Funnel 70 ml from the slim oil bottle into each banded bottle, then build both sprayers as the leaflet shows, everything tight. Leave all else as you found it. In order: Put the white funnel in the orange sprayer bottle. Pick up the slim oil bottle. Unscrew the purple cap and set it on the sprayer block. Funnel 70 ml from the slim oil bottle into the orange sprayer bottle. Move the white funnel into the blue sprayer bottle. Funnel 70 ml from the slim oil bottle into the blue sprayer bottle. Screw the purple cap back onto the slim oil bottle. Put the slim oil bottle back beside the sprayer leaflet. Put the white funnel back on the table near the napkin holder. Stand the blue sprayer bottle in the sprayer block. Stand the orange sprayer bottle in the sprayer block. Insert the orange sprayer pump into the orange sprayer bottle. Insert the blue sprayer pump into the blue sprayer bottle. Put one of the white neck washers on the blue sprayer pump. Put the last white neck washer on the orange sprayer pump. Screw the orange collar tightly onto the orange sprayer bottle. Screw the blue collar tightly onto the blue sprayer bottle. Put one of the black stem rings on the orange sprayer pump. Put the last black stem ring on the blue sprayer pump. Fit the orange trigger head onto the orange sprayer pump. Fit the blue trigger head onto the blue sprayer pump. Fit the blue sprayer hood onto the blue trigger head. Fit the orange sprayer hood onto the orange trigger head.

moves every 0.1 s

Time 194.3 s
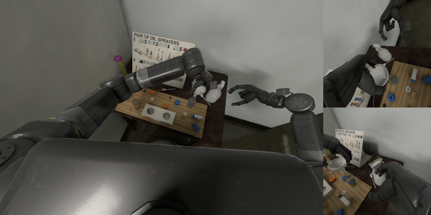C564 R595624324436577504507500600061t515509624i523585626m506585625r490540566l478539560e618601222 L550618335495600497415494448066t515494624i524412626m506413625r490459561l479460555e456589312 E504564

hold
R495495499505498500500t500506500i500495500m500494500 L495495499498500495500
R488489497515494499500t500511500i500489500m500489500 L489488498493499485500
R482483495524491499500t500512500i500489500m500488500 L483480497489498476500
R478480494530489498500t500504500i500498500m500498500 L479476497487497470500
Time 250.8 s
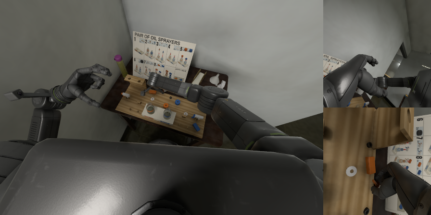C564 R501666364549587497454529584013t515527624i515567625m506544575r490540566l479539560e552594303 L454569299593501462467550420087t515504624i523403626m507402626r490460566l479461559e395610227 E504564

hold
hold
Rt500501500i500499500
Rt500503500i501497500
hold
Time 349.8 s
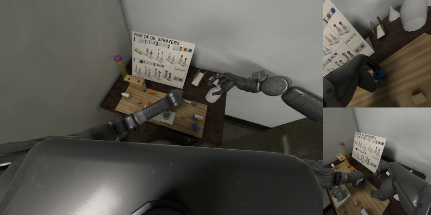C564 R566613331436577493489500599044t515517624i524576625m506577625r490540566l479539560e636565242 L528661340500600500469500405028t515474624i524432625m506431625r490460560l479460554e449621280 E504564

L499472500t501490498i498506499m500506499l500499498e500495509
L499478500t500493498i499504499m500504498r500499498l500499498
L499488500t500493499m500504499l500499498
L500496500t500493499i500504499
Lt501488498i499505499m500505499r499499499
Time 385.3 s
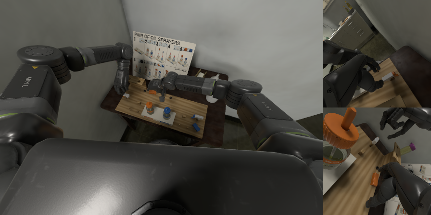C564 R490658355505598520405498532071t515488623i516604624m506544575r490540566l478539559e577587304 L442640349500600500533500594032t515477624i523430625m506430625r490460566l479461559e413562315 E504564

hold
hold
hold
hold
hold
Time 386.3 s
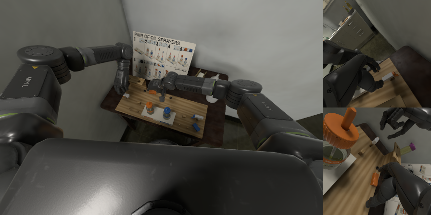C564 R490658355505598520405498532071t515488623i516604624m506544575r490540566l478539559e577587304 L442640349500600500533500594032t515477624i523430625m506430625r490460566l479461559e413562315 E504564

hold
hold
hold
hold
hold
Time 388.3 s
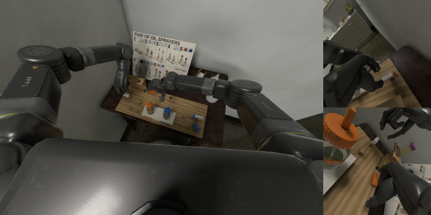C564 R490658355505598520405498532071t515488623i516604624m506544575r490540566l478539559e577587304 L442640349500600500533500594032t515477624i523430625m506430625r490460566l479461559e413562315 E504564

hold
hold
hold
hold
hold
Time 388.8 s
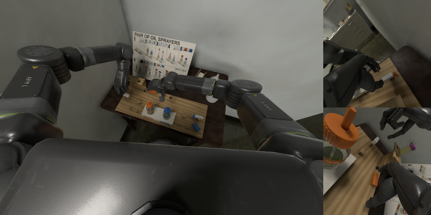C564 R490658355505598520405498532071t515488623i516604624m506544575r490540566l478539559e577587304 L442640349500600500533500594032t515477624i523430625m506430625r490460566l479461559e413562315 E504564

hold
hold
hold
hold
hold
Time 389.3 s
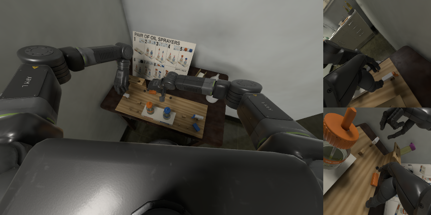C564 R490658355505598520405498532071t515488623i516604624m506544575r490540566l478539559e577587304 L442640349500600500533500594032t515477624i523430625m506430625r490460566l479461559e413562315 E504564

hold
hold
hold
hold
hold
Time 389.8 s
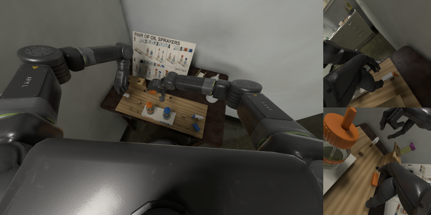C564 R490658355505598520405498532071t515488623i516604624m506544575r490540566l478539559e577587304 L442640349500600500533500594032t515477624i523430625m506430625r490460566l479461559e413562315 E504564

hold
hold
hold
R494503503
R488508508500500499500
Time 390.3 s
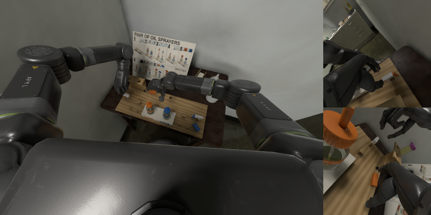C564 R489659356505598520405498532071t515488623i516604624m506544575r490540566l478539559e576587304 L442640349500600500533500594032t515477624i523430625m506430625r490460566l479461559e413562315 E504564

R483511511
R484512511500500499500
R490511507
R496509503 L501498499
R500505500
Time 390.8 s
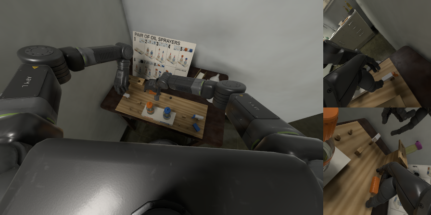C564 R484664360506598520405499532071t515488623i515604624m506544575r490540566l478539559e566589305 L442640349500600500533500594032t515477624i523430625m506430625r490460566l479461559e413562315 E504564

R501501498
R503500493499500500500
R505500488498500500500
R507500485497500501500i500501499
R508500484496500501500
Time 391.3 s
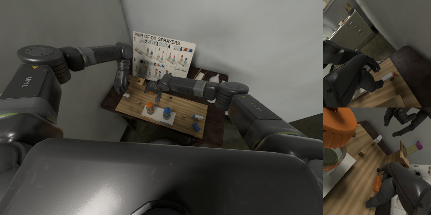C564 R485665356505598518405499532071t515488623i515605624m506544575r490540566l478539559e568590304 L442640349500600500533500594032t515477624i523430625m506430625r490460566l479461559e413562315 E504564

R508499483494500501500
R508499482493500502500i501503499
R508500482493499502500
R509500482492499502500
R508500482492500502500i501503499e511498498
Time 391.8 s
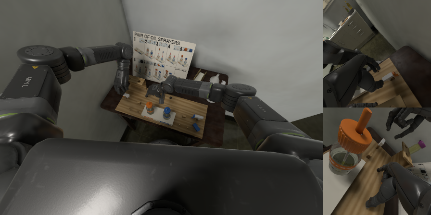C564 R488665347501600506405499532072t515488623i515606624m506544575r490540566l478539559e574590302 L442640349500600500533500594032t515477624i523430625m506430625r490460566l479461559e413562315 E504564

R508500483492500502500
R505499489
hold
R501495498i501500500
R500491499
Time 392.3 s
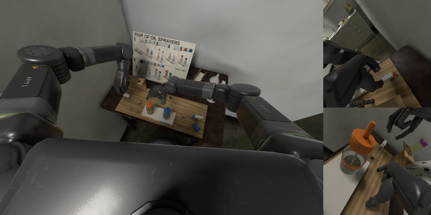C564 R490664344500600501405500532072t515488623i516606624m506544575r490540566l478539559e578590302 L442640349500600500533500594032t515477624i523430625m506430625r490460566l479461559e413562315 E504564

R500486499i501500500
R500484499i499501500
R501488500
hold
R501498499
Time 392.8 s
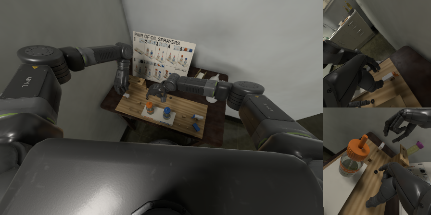C564 R490659344500600501405500531072t515488623i515606624m506544575r490540566l478539559e579587303 L442640349500600500533500594032t515477624i523430625m506430625r490460566l479461559e413562315 E504564

hold
hold
hold
hold
hold
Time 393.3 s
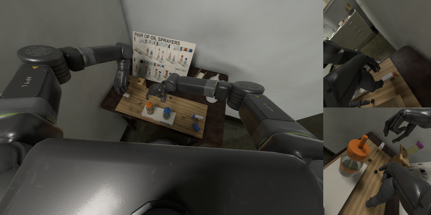C564 R490659344500600501405500531072t515488623i515606624m506544575r490540566l478539559e579587303 L442640349500600500533500594032t515477624i523430625m506430625r490460566l479461559e413562315 E504564

hold
hold
hold
hold
hold
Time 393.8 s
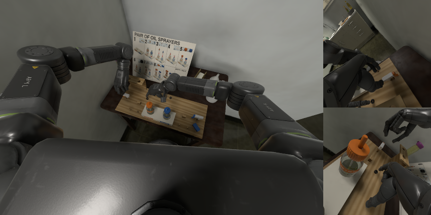C564 R490659344500600501405500531072t515488623i515606624m506544575r490540566l478539559e579587303 L442640349500600500533500594032t515477624i523430625m506430625r490460566l479461559e413562315 E504564

hold
hold
hold
hold
hold
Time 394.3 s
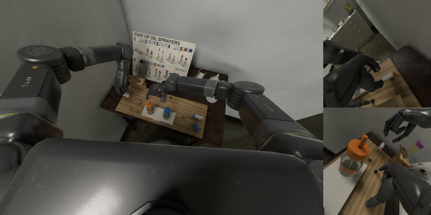C564 R490659344500600501405500531072t515488623i515606624m506544575r490540566l478539559e579587303 L442640349500600500533500594032t515477624i523430625m506430625r490460566l479461559e413562315 E504564

hold
hold
hold
R501499499
hold
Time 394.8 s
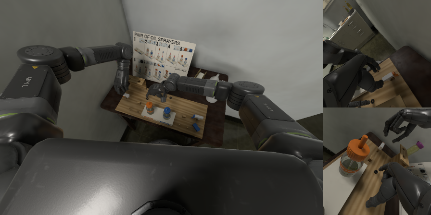C564 R490659344500600501405500531072t515488623i515606624m506544575r490540566l478539559e579587303 L442640349500600500533500594032t515477624i523430625m506430625r490460566l479461559e413562315 E504564

hold
hold
hold
hold
hold
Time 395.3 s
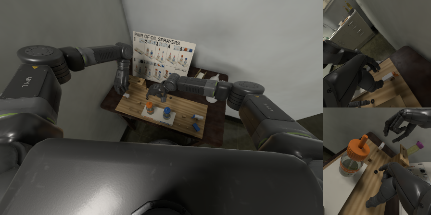C564 R490659344500600501405500531072t515488623i515606624m506544575r490540566l478539559e579587303 L442640349500600500533500594032t515477624i523430625m506430625r490460566l479461559e413562315 E504564

hold
hold
hold
hold
hold
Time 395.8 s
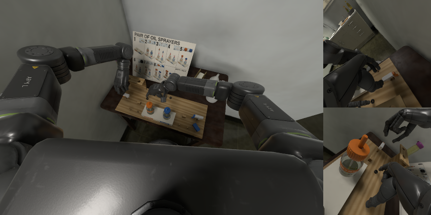C564 R490659344500600501405500531072t515488623i515606624m506544575r490540566l478539559e579587303 L442640349500600500533500594032t515477624i523430625m506430625r490460566l479461559e413562315 E504564

hold
hold
hold
hold
hold
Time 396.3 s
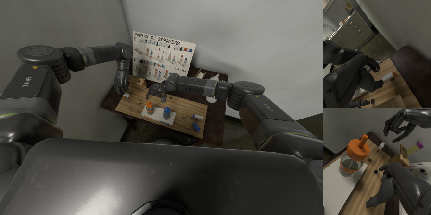C564 R490659344500600501405500531072t515488623i515606624m506544575r490540566l478539559e579587303 L442640349500600500533500594032t515477624i523430625m506430625r490460566l479461559e413562315 E504564

hold
hold
hold
hold
hold
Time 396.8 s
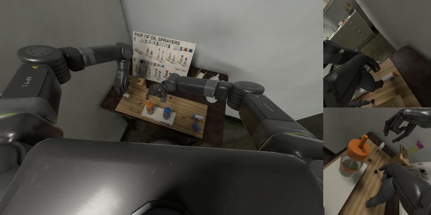C564 R490659344500600501405500531072t515488623i515606624m506544575r490540566l478539559e579587303 L442640349500600500533500594032t515477624i523430625m506430625r490460566l479461559e413562315 E504564

hold
hold
hold
hold
hold
